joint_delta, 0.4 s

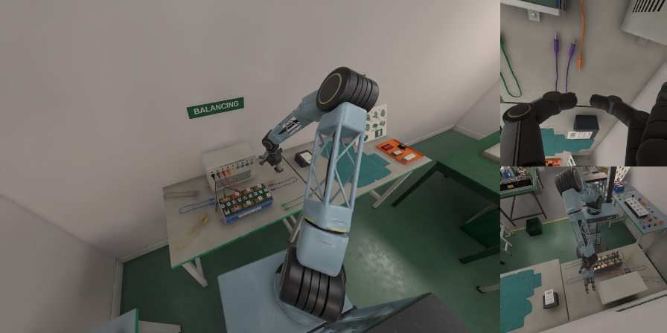R joints 39 45 30 107 -61 35 22, 713 -236 158, 14 -22 -96, 97 22 9, 19, tips 0 -22 158, 30 125 157, 0 20 160, -30 124 157. Torso joints 600. Camera 17 177 954, 67 -23 -71, -33 -94 0

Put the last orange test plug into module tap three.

R387572399484351514711501t500500500i500500500m500500500r500500500
